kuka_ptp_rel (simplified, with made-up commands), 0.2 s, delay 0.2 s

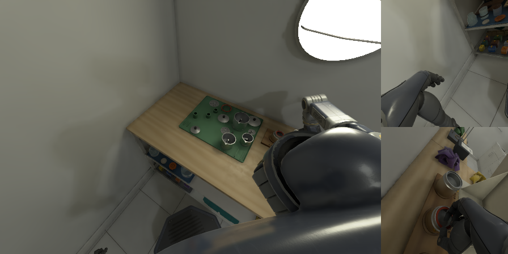R joints 94 76 -101 51 62 -88 125, 197 -712 880, 14 5 -99, -94 -31 -15, 5, tips 17 33 106, 18 61 108, 6 43 73, -10 41 62, -21 39 58. L joints -35 -53 21 75 13 10 19, 139 363 633, 0 0 -100, -100 -10 0, 96, tips 15 12 123, 21 -106 124, 4 -106 125, -13 -107 122, -28 -104 102. Torso joints 640. Base. Camera 98 -32 1493, 55 -25 -80, -41 -91 0

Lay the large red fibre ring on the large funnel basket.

R: PTP_REL {A1 0.30, A2 1.58, A3 0.60, A4 3.29, A5 -0.22, A6 -1.76, A7 0.10}
R: SET_ring({ring_x 0.0, ring_y -0.1, ring_z 1.1})
